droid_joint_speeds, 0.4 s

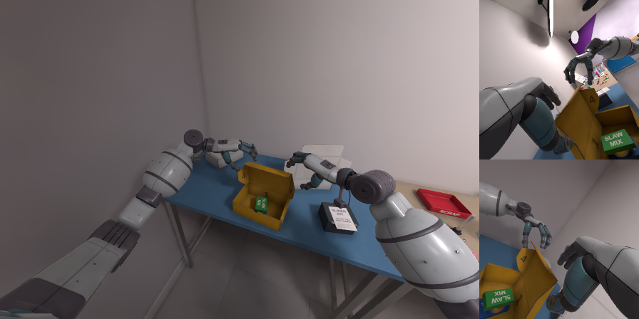R joints 43 36 -27 113 59 -44 -9, 718 -66 1128, 45 42 -79, 52 60 61, 78, tips 21 9 153, 30 107 155, 6 107 154. L joints 52 33 -19 83 103 -69 -59, 772 163 1112, 20 -58 -79, -22 76 -61, 78, tips 22 -8 153, 30 -107 155, 6 -107 155. Torso joints 547. Base. Head 15 33. Camera 143 23 1546, 81 22 -54, 26 -97 0

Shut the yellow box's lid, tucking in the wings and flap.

[0.09, -0.07, -0.08, -0.25, 0.53, -0.02, -0.28, 0.34, 0.000, 0.000, 0.000, 0.000, 0.000, 0.000, 0.000, 0.000, 0.000, -0.04, -0.01, -0.05, 0.08, -0.02, 0.08, 0.04, 0.34, 0.000, 0.000, 0.000, 0.000, 0.000, 0.000, 0.000, 0.000, 0.000, 0.001, 0.000, 0.000, 0.000, 0.00, 0.00]
